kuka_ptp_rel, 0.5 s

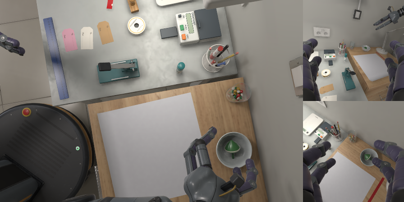R joints 16 22 38 125 33 -109 80, 548 -585 341, 69 -4 -73, -10 -99 -4, 93, tips 22 -58 176, 22 54 176, -22 54 176, -22 -54 176. L joints -3 16 -3 119 -91 62 -140, 550 4 332, 38 -92 -7, -90 -39 18, 151, tips 22 88 176, 22 -88 176, -22 -88 176, -22 88 176. Torso joints 683. Camera 502 -396 1064, 7 4 -100, 57 -82 1

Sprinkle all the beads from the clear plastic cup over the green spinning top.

R: PTP_REL {A1 -5.01, A2 -4.27, A3 -12.13, A4 -6.49, A5 -14.36, A6 15.49, A7 8.51}
R: GRIP(97.2)
L: PTP_REL {A1 0.06, A2 0.03, A3 -0.01, A4 0.11, A5 -0.06, A6 -0.01, A7 0.18}
SET_torso({t1 -0.9})
